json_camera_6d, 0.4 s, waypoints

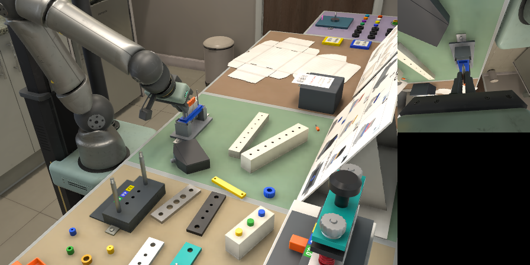R -45 -69 1100, 34 36 87, -88 -21 43, 6. Camera 623, -6 -84 -54
{"arm": {"position": [-0.045, -0.069, 1.100], "rotation": [-0.335, 0.911, -0.241, -0.878, -0.210, 0.429], "gripper": 0.006}}

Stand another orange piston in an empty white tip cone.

{"arm": {"position": [-0.045, -0.070, 1.099], "rotation": [-0.335, 0.911, -0.241, -0.879, -0.210, 0.429], "gripper": 0.018}}
